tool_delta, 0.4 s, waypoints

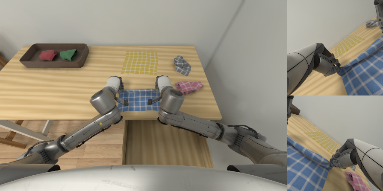R 85 556 426, -3 93 38, -6 -38 92, 0, tips 17 44 136, 26 56 136, 6 55 136, -11 52 131. L -133 555 422, 2 93 37, -6 38 -93, 0, tips 17 -43 135, 26 -56 136, 6 -53 135, -12 -51 131. Base. Head 0 56. Camera 1460, 0 83 56, 100 0 0

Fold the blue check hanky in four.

R498485499493500500500t503520493i497490496m500493496r500500500 L499515499508500500500t502484494i496512495m500504498r500500500 B500500500
